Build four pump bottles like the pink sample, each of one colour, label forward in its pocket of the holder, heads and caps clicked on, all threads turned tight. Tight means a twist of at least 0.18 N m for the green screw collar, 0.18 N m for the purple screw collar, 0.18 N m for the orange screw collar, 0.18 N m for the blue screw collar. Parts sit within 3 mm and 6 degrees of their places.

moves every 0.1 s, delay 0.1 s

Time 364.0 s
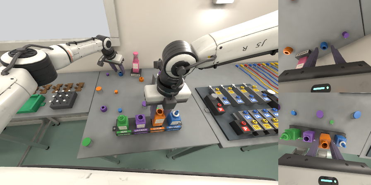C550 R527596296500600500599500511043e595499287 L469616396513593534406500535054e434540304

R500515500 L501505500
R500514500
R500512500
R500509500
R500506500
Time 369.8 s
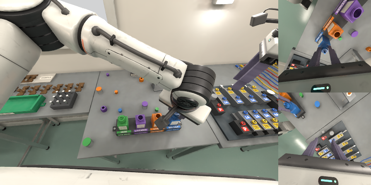C550 R605568320500600500562500578058e636513253 L546594299523593527424500565047e461509300

hold
L500500500500498500500
L500500500497487502500
L500500500492475505500
L500501500489466506500e524502494
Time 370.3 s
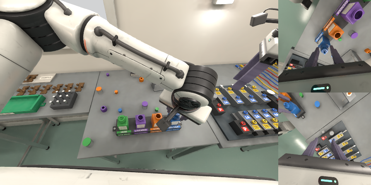C550 R605567320500600500562500578058e636513253 L546594299517595526416500554047e466510299

L499501500488461504500
L499501500488458502500
L499501499489456500500e511506498
L499501500491454499500
L499501500492453498500
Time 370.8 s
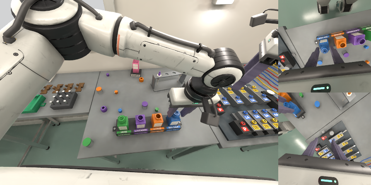C550 R605568320500600500562500578058e636513253 L546595298498600509402500479047e473513297

L500501500494453497500e496500501
L500500501497454497500
L500500500499460498500
L500500500499469499471
L500500500500483499500
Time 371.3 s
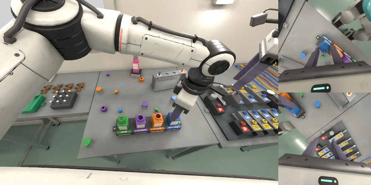C550 R605568320500600500562500578058e636513253 L545595298500600500453500412047e472512297

hold
L500500500500500500500
hold
hold
L500500500500502500500e501497499
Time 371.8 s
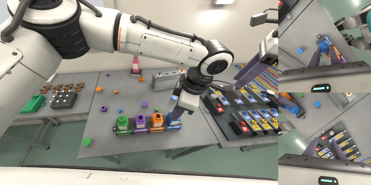C550 R605568320500600500562500578058e636513253 L545595299500600500457500410033e472512297

L500501500500514500500e500500500
L500501500500529500500
L500501500500543500500
L499501500500552500500e498508503
L499501500500556500500
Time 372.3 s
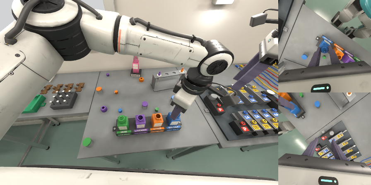C550 R605568320500600500562500578058e636513253 L546595298501600500413501450033e471514298

L499501500500557501500
L499501500500557501500e501508502
L499501500500557501500
L499501499500557501500
L499501499500557501500e501507501
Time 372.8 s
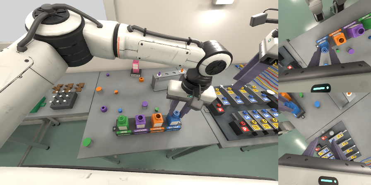C550 R605568320500600500562500578058e636513253 L546595299501600500415501553033e470519300

L498501500500557501500
L498501500500557501500
L498501500501556501500e502504500
L499501500501556501500
L499501501501557501500
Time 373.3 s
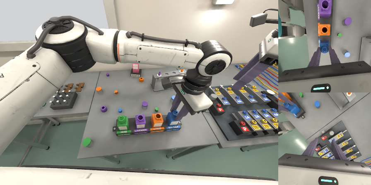C550 R605567320500600500562500578058e636513253 L546594298501600500505500600033e470522301

L499501501501557501500e501506501
L499501501500557501500
L499502501500557501500e501504500
L499502501501557500500
L499502501501557500500e501501500
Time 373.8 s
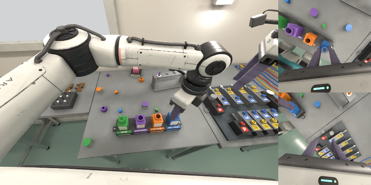C550 R605568320500600500562500578058e636513253 L546595298500600500590500543033e470526301

L499502501500557500500
L499502501500557501500
L499502501500557501500
L499501500500557500500e502501500
L499501500500557500500
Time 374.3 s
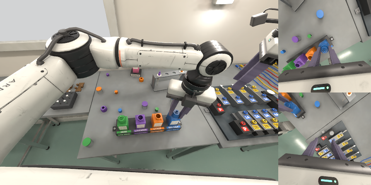C550 R605568320500600500562500578058e636513253 L546595298500600500586500450033e470527301

L499501500501555501500
L499501500501546501500
L500501501500534501500
L500501501500519501500
hold
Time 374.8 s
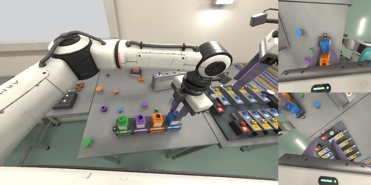C550 R605568320500600500562500578058e636513253 L546595298500600500521500402033e470529301

L500501500500501500500
hold
L500501500500499500514
hold
hold
hold
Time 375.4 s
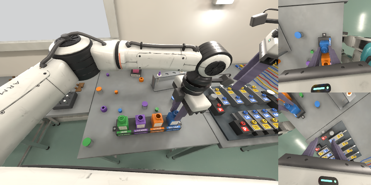C550 R605568320500600500562500578058e636513253 L546595298501600500519500402033e470529301

hold
L500500500
L500500500500498500500
L500500500500486500500e502494499
L500500500500472500500
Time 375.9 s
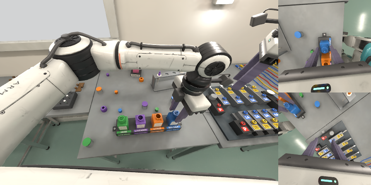C550 R605568320500600500562500578058e636513253 L545596298500600500523500403047e470528301

L500499500500459500500
L500499500500450500500
L500500500500446500500
L500500500500445500500e500497500
L500500500500445500500
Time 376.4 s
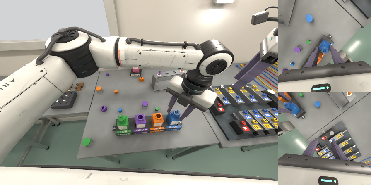C550 R605567320500600500562500578058e636513253 L545595298500600500593500463047e470527301

L500500500500445500500e502493499
L500501500500445500500
L501500500500445500500
L500499500500446500500
L500499500500446500500e500493499
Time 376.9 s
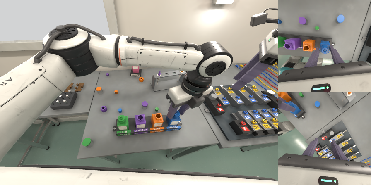C550 R605568320500600500562500578058e636513253 L546595298500600500585500553047e471525301

L500500500500445500500
L500500500500445500500
L500500500500445500500e500494499
L500500500500445500500
R500500500 L500500500500445500500
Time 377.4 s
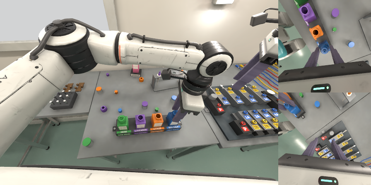C550 R605568320500600500562500578058e636513253 L546595299500600500498500600047e471522300

L500500500500445500500
L500500500500445500500e499494499
L500500500500445499500
L500500500500445500500e500491498
L500500500499447500500
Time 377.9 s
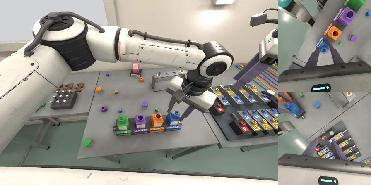C550 R605568320500600500562500578058e636513253 L545596298500600500413500549047e471519300

L500499500500456500500
L499500500500467500472
L500500499500482500500
L500500500500494500500
hold
